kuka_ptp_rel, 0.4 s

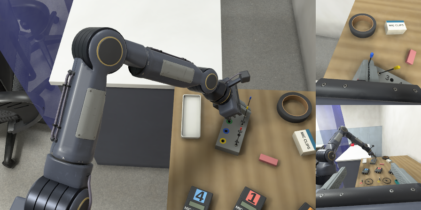R joints 19 33 13 88 54 90 60, 467 -100 1131, -17 98 -7, 98 17 2, 110. L joints -97 -38 -144 88 0 13 125, 429 650 856, 63 18 -76, 28 -96 0, 1. Torso joints 501. Camera 359 50 1780, -18 51 -84, 97 25 -5

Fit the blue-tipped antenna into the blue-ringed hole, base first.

R: PTP_REL {A1 0.03, A2 0.09, A3 -0.02, A4 0.06, A5 -0.04, A6 -0.04, A7 -0.16}
L: PTP_REL {A1 1.01, A2 0.57, A3 1.80, A4 0.08, A5 -4.19, A6 0.78, A7 4.12}
L: GRIP(0.4)
SET_torso({t1 1.1})
